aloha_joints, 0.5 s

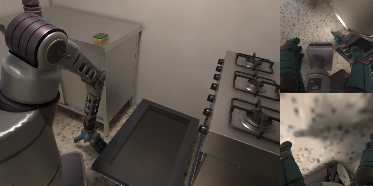R joints 43 114 1 49 103 -14 -14, 468 -334 65, 1 4 -100, -70 -72 -4, 202, tips 0 -151 212, 37 164 206, 0 164 206, -37 164 206. L joints -38 52 -15 95 -8 44 124, 640 -127 852, 0 0 -100, 0 -100 0, 202, tips 0 120 232, 37 -117 234, 0 -117 234, -37 -117 234. Torso joints 18. Camera -567 -277 1386, 74 -32 -58, -34 -94 8
[-0.670, 0.905, -0.265, 1.652, -0.146, 0.771, 2.170, 1.00, 0.000, 0.120, 0.232, 0.037, -0.117, 0.234, 0.000, -0.117, 0.234, -0.037, -0.117, 0.234, 0.752, 1.998, 0.018, 0.854, 1.797, -0.237, -0.252, 1.00, 0.000, -0.151, 0.212, 0.037, 0.164, 0.206, 0.000, 0.164, 0.206, -0.037, 0.164, 0.206, 0.018]

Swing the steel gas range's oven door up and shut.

[-0.669, 0.906, -0.265, 1.650, -0.146, 0.773, 2.170, 1.00, 0.000, 0.120, 0.232, 0.037, -0.117, 0.234, 0.000, -0.117, 0.234, -0.037, -0.117, 0.234, 0.825, 2.053, 0.063, 0.761, 1.804, -0.241, -0.364, 1.00, 0.000, -0.151, 0.211, 0.037, 0.164, 0.206, 0.000, 0.163, 0.207, -0.037, 0.164, 0.206, 0.018]
